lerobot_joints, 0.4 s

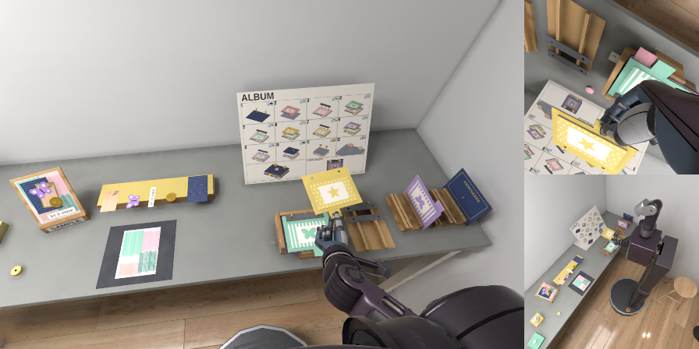R joints -28 34 -20 124 142 55 79, 359 -268 997, 92 -38 10, 12 4 -99, 0, tips 13 36 104, 19 45 105, 5 44 105, -9 36 47, -18 35 43. Torso joints 864. Base. Camera 120 -21 1576, 57 -14 -81, -24 -97 0
{"j1.pos": -28.0, "j2.pos": 34.1, "j3.pos": -20.1, "j4.pos": 124.0, "j5.pos": 142.1, "j6.pos": 55.3, "j7.pos": 79.2, "grip.pos": 0, "thumb_x.pos": 13.3, "thumb_y.pos": 36.3, "thumb_z.pos": 103.8, "index_x.pos": 19.1, "index_y.pos": 44.8, "index_z.pos": 104.9, "middle_x.pos": 5.4, "middle_y.pos": 43.9, "middle_z.pos": 104.9, "ring_x.pos": -8.7, "ring_y.pos": 36.0, "ring_z.pos": 47.2, "little_x.pos": -18.3, "little_y.pos": 34.7, "little_z.pos": 43.2, "t1.pos": 864.1, "forward.pos": 0.0, "left.pos": 0.0, "turn_left.pos": 0.0}

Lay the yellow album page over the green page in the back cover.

{"j1.pos": -31.2, "j2.pos": 13.9, "j3.pos": -25.8, "j4.pos": 123.5, "j5.pos": 133.6, "j6.pos": 69.3, "j7.pos": 67.2, "grip.pos": 1, "thumb_x.pos": 16.3, "thumb_y.pos": 71.3, "thumb_z.pos": 79.8, "index_x.pos": 15.6, "index_y.pos": 25.4, "index_z.pos": 94.3, "middle_x.pos": 3.0, "middle_y.pos": 24.4, "middle_z.pos": 91.4, "ring_x.pos": -9.0, "ring_y.pos": 35.4, "ring_z.pos": 46.6, "little_x.pos": -18.0, "little_y.pos": 34.7, "little_z.pos": 43.3, "t1.pos": 864.5, "forward.pos": 0.0, "left.pos": 0.0, "turn_left.pos": 0.0}
